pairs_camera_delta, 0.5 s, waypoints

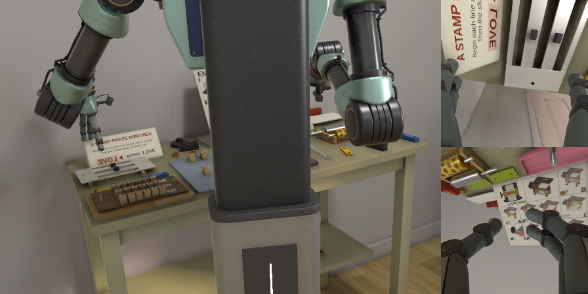R 274 -169 1391, -1 31 95, -100 7 -4, 29, tips 0 -24 146, 12 22 147, -12 22 147. L -399 -19 1400, 7 95 30, 52 22 -82, 126, tips 0 75 146, 12 -74 147, -12 -74 147. Base. Camera 479, -7 -95 -30

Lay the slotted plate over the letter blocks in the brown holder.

R: position x=+1 y=+0 z=+0 rotation rx=-0.2 ry=-0.1 rz=+0.2 grip=+1 thumb thumb_x=+0 thumb_y=+0 thumb_z=+0 index index_x=+0 index_y=+0 index_z=+0 middle middle_x=+0 middle_y=+0 middle_z=+0 | L: position x=+65 y=+46 z=-9 rotation rx=+0.3 ry=+4.4 rz=+1.5 thumb thumb_x=+0 thumb_y=+0 thumb_z=+0 index index_x=+0 index_y=+0 index_z=+0 middle middle_x=+0 middle_y=+0 middle_z=+0 | base forward=+0 left=+0 turn_left=+0.0
